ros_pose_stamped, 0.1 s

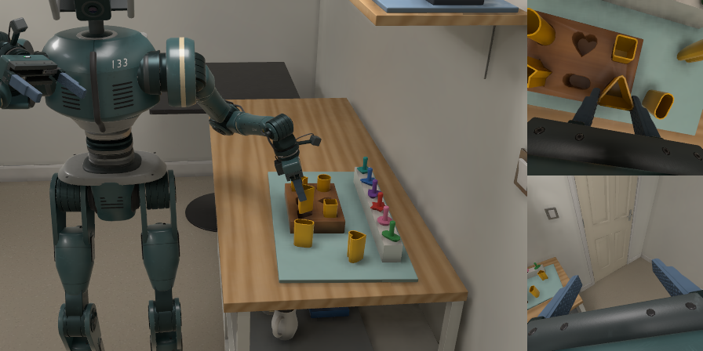R 446 -26 1347, 61 72 -32, 79 -57 23, 110. L 116 536 926, 2 32 -95, 100 -6 0, 46. Base. Camera 1718 244 1797, -89 10 -45, 10 99 2
right_pose: {position: {x: 0.4463, y: -0.0260, z: 1.3470}, orientation: {x: -0.689, y: -0.431, z: -0.555, w: 0.179}}
right_gripper: {position: 0.1100}
left_pose: {position: {x: 0.1165, y: 0.5358, z: 0.9260}, orientation: {x: -0.719, y: -0.676, z: -0.119, w: 0.113}}
left_gripper: {position: 0.0464}
base: {forward: 0.0000, left: 0.0000, turn_left: 0.000}

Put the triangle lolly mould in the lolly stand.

right_pose: {position: {x: 0.4466, y: -0.0260, z: 1.3469}, orientation: {x: -0.689, y: -0.431, z: -0.555, w: 0.178}}
left_pose: {position: {x: 0.1174, y: 0.5352, z: 0.9220}, orientation: {x: -0.719, y: -0.675, z: -0.120, w: 0.113}}
left_gripper: {position: 0.0416}
base: {forward: 0.0000, left: -0.0001, turn_left: 0.000}
